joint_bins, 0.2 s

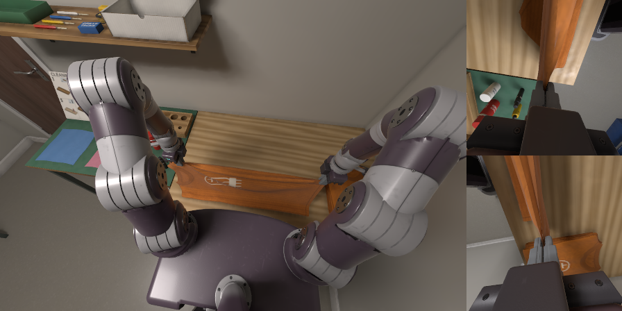R joints 24 20 19 119 1 22 -114, 348 -315 1037, 0 0 -100, 100 -1 0, 6. L joints 21 19 20 121 0 21 -112, 347 296 1037, 0 0 -100, -100 1 0, 6. Torso joints 825. Base. Camera 11 10 1687, 53 8 -85, 15 -99 0

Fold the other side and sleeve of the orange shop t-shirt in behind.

133 116 130 141 128 125 123 13 134 116 130 141 128 126 122 11 128 128 128 128
